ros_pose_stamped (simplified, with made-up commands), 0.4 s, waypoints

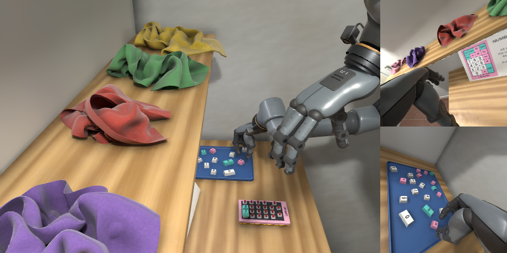R 330 -548 49, 0 1 -100, 23 -97 -1, 10, tips 17 28 124, 25 65 125, 6 44 75, -13 40 67. L 499 -1 416, 0 0 -100, -100 0 0, 96, tips 17 13 122, 29 -106 123, 6 -107 125, -18 -107 121. Camera 825 399 715, -27 -84 -47, -95 32 -3
right_pose: {position: {x: 0.3304, y: -0.5476, z: 0.0491}, orientation: {x: -0.993, y: -0.118, z: 0.001, w: 0.003}}
right_gripper: {position: 0.0096}
right_thumb: {thumb_x: 0.0169, thumb_y: 0.0282, thumb_z: 0.1236}
right_index: {index_x: 0.0251, index_y: 0.0648, index_z: 0.1249}
right_middle: {middle_x: 0.0056, middle_y: 0.0439, middle_z: 0.0748}
right_ring: {ring_x: -0.0131, ring_y: 0.0403, ring_z: 0.0666}
left_pose: {position: {x: 0.4994, y: -0.0005, z: 0.4162}, orientation: {x: -0.707, y: 0.707, z: 0.000, w: 0.000}}
left_gripper: {position: 0.0960}
left_thumb: {thumb_x: 0.0168, thumb_y: 0.0126, thumb_z: 0.1220}
left_index: {index_x: 0.0291, index_y: -0.1060, index_z: 0.1235}
left_middle: {middle_x: 0.0056, middle_y: -0.1069, middle_z: 0.1246}
left_ring: {ring_x: -0.0180, ring_y: -0.1070, ring_z: 0.1210}

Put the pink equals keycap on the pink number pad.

right_pose: {position: {x: 0.3288, y: -0.5506, z: 0.0454}, orientation: {x: -0.993, y: -0.114, z: 0.003, w: -0.001}}
right_gripper: {position: 0.0098}
right_thumb: {thumb_x: 0.0168, thumb_y: 0.0282, thumb_z: 0.1236}
right_index: {index_x: 0.0248, index_y: 0.0643, index_z: 0.1249}
right_middle: {middle_x: 0.0056, middle_y: 0.0440, middle_z: 0.0743}
right_ring: {ring_x: -0.0132, ring_y: 0.0403, ring_z: 0.0661}
left_pose: {position: {x: 0.4995, y: 0.0001, z: 0.4161}, orientation: {x: -0.707, y: 0.707, z: 0.000, w: 0.000}}
